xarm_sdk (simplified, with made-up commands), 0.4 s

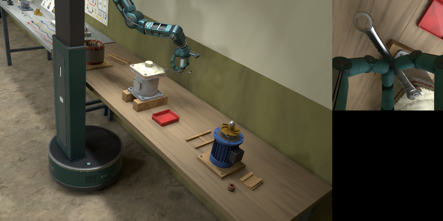R 336 -476 227, -3 -2 -100, -100 6 3, 7, tips 0 -7 137, 18 11 137, -6 4 137. Base. Camera -893 -1738 986, 59 63 -51, 78 -62 13
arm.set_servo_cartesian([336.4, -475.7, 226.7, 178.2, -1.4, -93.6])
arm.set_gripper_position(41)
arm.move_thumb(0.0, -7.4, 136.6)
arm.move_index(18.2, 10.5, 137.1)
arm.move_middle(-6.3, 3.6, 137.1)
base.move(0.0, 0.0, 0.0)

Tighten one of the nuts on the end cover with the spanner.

arm.set_servo_cartesian([323.6, -495.2, 227.0, 178.3, -1.3, -107.8])
arm.set_gripper_position(0)
arm.move_thumb(0.0, -4.3, 134.5)
arm.move_index(12.1, 7.4, 133.6)
arm.move_middle(-1.3, 0.6, 133.0)
base.move(-0.1, 0.0, 0.0)
